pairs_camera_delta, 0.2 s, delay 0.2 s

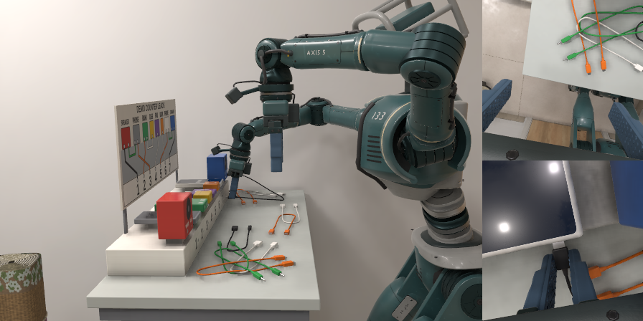R -28 112 1696, -17 97 16, 9 -15 98, 16. L 72 1 1014, 3 99 14, 9 -14 99, 110. Base. Camera 392, -3 -99 -14

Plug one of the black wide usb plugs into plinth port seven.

R: position x=-8 y=+0 z=+0 rotation rx=-0.4 ry=+0.1 rz=-0.2 grip=-16 | L: position x=+0 y=+0 z=+0 | base forward=+0 left=+0 turn_left=+0.0
